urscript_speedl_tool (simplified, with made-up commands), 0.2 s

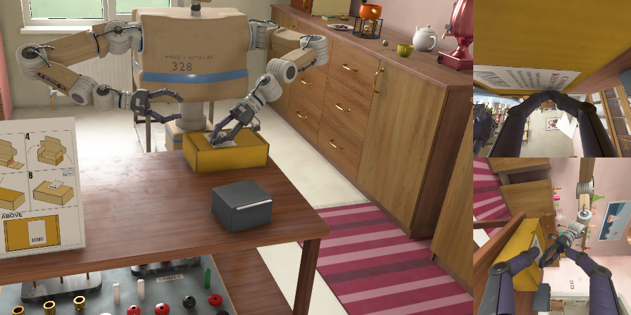R -154 553 1453, 100 8 1, 8 -99 -13, 40, tips 0 -28 146, 0 29 147. L -26 609 1336, -67 64 -38, 50 0 -87, 0, tips 0 3 144, 0 -7 146. Base. Camera 1497, 3 44 90, 100 -6 0

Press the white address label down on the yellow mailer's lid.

right: speedl(in_tool([0.003, 0.001, 0.002, 0.00, 0.00, 0.00]), a=5)
right: rq_move(174)
right: set_thumb([0.000, 0.000, 0.000])
right: set_index([0.000, 0.000, 0.000])
left: speedl(in_tool([-0.010, 0.000, -0.013, 0.00, 0.00, 0.00]), a=5)
left: rq_move(255)
left: set_thumb([0.000, 0.007, 0.008])
left: set_index([0.000, -0.013, 0.008])
set_base([0.000, 0.000, 0.00])
